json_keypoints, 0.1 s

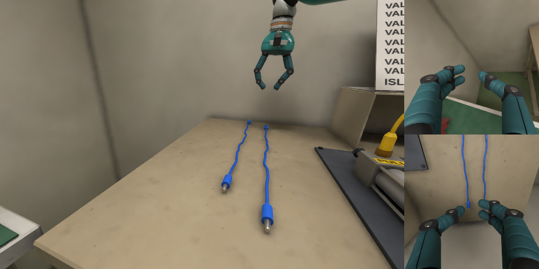R 590 -470 173, 5 2 -100, 72 69 5, 24, tips 0 -21 145, 12 20 146, -12 20 146. L 573 185 358, 88 -20 -44, -43 -74 -51, 24, tips 0 21 146, 12 -20 147, -12 -20 147. Base. Head -25 20. Camera 186 -39 199, 85 -40 -34, -42 -91 0
{"right": {"points": [584.2, -471.8, 292.8, 574.5, -485.2, 171.9, 606.2, -454.5, 174.0], "thumb": [0.0, -21.1, 145.3], "index": [11.5, 19.9, 146.4], "middle": [-11.5, 20.1, 146.5]}, "left": {"points": [467.8, 209.0, 410.6, 563.6, 168.4, 346.8, 582.3, 200.9, 369.3], "thumb": [0.0, 20.9, 145.7], "index": [11.5, -20.1, 146.9], "middle": [-11.5, -19.9, 146.7]}, "base": [0.0, 0.0, 0.000], "head": [-0.435, 0.348]}

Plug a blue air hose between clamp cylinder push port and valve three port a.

{"right": {"points": [578.8, -478.1, 288.8, 564.1, -488.0, 168.1, 595.2, -457.0, 169.8], "thumb": [0.0, -21.8, 145.7], "index": [11.5, 20.8, 146.3]}, "left": {"points": [467.9, 208.9, 410.5, 563.6, 168.2, 346.7, 582.3, 200.8, 369.2], "index": [11.5, -20.1, 147.0], "middle": [-11.5, -19.8, 146.8]}, "base": [-0.1, 0.0, 0.000], "head": [-0.435, 0.347]}
